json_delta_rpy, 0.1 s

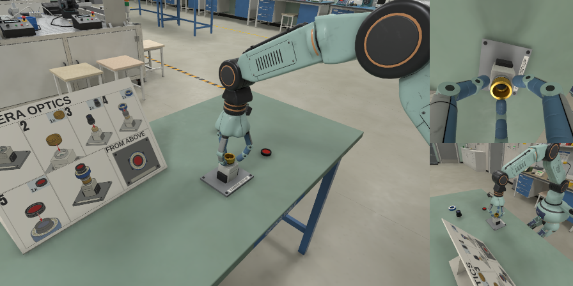R 563 134 86, 1 1 -100, -100 -3 -1, 42, tips 0 -29 146, 25 14 146, -26 14 146. Base. Camera 9 485 551, 74 -40 -54, -45 -89 5

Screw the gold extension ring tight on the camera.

{}
